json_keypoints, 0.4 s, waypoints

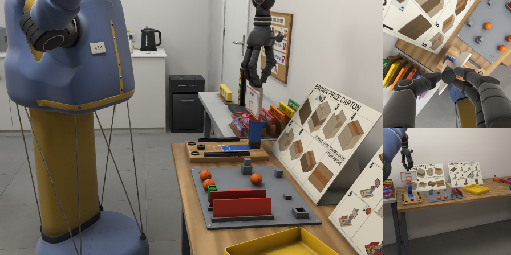R 788 82 275, 2 0 -100, -34 -94 0, 24, tips 0 -23 176, 15 24 178, -15 24 178. Base. Camera 1294 -1224 534, -49 82 -31, 86 52 2
{"arm": {"points": [786.2, 82.1, 394.8, 795.8, 102.6, 274.8, 780.9, 60.8, 274.7], "thumb": [0.0, -23.1, 176.2], "index": [15.2, 23.7, 177.8], "middle": [-15.2, 23.9, 177.6]}, "base": [0.0, 0.0, 0.000]}

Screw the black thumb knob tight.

{"arm": {"points": [787.1, 81.8, 393.5, 803.2, 86.0, 273.7, 775.7, 74.9, 273.3], "thumb": [0.0, -20.2, 175.2], "index": [15.2, 21.8, 177.3], "middle": [-15.2, 21.8, 177.1]}, "base": [0.0, -0.1, 0.000]}
